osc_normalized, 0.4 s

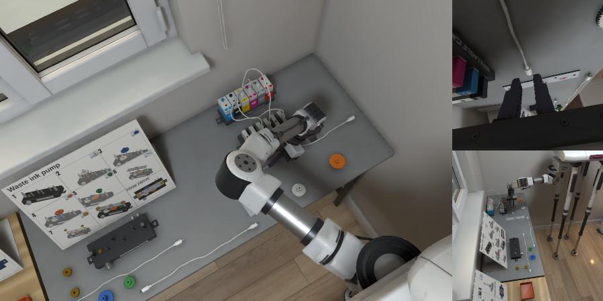R 674 -14 59, 1 62 -79, -100 0 -1, 19. Base. Camera 309 246 1245, 37 -12 -92, -49 -87 -8

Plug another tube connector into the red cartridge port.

[0.002, 0.182, -0.184, 0.002, 0.015, -0.001, 0.67, 0.000, 0.000, 0.000]
